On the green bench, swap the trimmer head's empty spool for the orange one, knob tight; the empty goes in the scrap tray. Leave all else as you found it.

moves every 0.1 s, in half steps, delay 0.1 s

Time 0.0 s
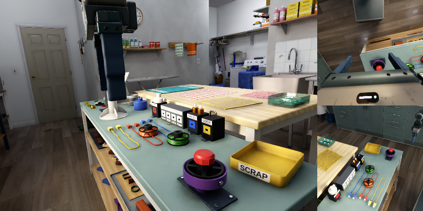C513 R484509315500600500464500593110e402430285

hold
B505500500
B517500500
B534500500
B549500500
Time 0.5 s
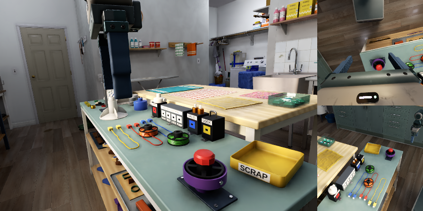C513 R489508317500600500464500593110e408430288

B556500500
B556500500
B549500500
B536500500
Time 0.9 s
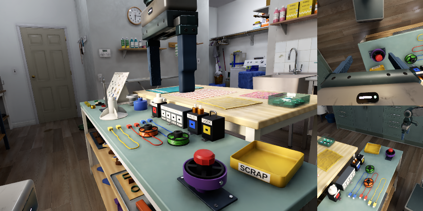C513 R510509325500600500464500593110e428430296

B519500500
hold
hold
hold
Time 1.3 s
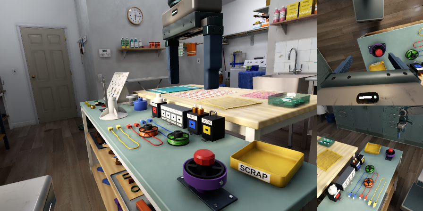C513 R514509327500600500464500593110e433430298

hold
hold
hold
R504506505500526500460
R507512510500556500500
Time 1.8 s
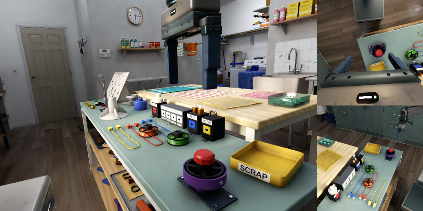C513 R514509327500600500465500594110e433430298

R509520516500582500500
R511524518500596500500
R512528521500604500500
R515530525502606499500
